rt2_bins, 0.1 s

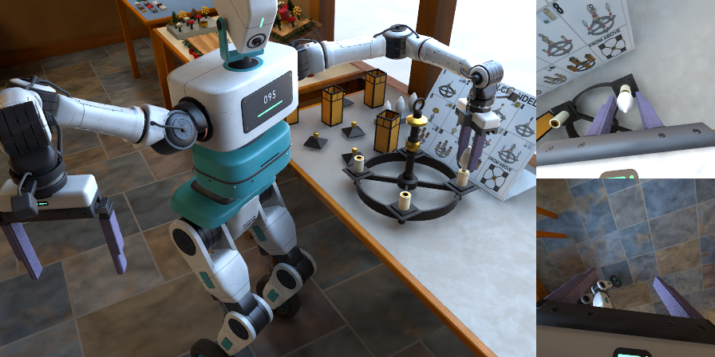R 234 -619 1145, 0 0 -100, -77 -64 0, 128. L 553 366 921, 0 0 -100, 77 -64 0, 46. Base. Camera 836 -841 1701, -52 62 -59, 79 62 -5

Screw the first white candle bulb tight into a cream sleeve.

0 128 128 128 128 128 128 0 128 128 128 128 128 171 244 128 128 128
